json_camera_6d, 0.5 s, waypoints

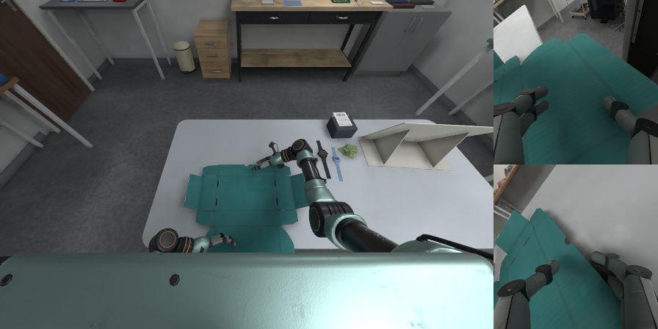R 55 8 829, -76 30 57, 49 -32 81, 45, tips 0 -32 146, 12 30 147, -12 30 147. L -78 342 624, 77 43 48, -44 89 -9, 80, tips 0 49 145, 12 -47 147, -12 -48 147. Base. Head 0 57. Camera 741, 0 -54 -84
{"right": {"position": [0.055, 0.008, 0.829], "rotation": [-0.423, -0.901, -0.097, 0.486, -0.316, 0.815], "gripper": 0.045, "thumb": [0.000, -0.032, 0.146], "index": [0.012, 0.030, 0.147], "middle": [-0.012, 0.030, 0.147]}, "left": {"position": [-0.078, 0.342, 0.624], "rotation": [0.465, 0.145, -0.873, -0.442, 0.893, -0.087], "gripper": 0.080, "thumb": [0.000, 0.049, 0.145], "index": [0.012, -0.047, 0.147], "middle": [-0.012, -0.048, 0.147]}, "base": [0.000, 0.000, 0.000], "head": [-0.001, 1.001]}

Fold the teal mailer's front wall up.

{"right": {"position": [0.054, 0.012, 0.827], "rotation": [-0.422, -0.901, -0.097, 0.483, -0.314, 0.817], "gripper": 0.045, "thumb": [0.000, -0.032, 0.145], "index": [0.012, 0.031, 0.146], "middle": [-0.012, 0.030, 0.147]}, "left": {"position": [-0.059, 0.264, 0.641], "rotation": [0.523, -0.019, -0.852, -0.319, 0.923, -0.217], "gripper": 0.080, "thumb": [0.000, 0.049, 0.145], "index": [0.012, -0.048, 0.147], "middle": [-0.012, -0.048, 0.147]}, "base": [0.000, 0.000, 0.000], "head": [-0.008, 1.001]}
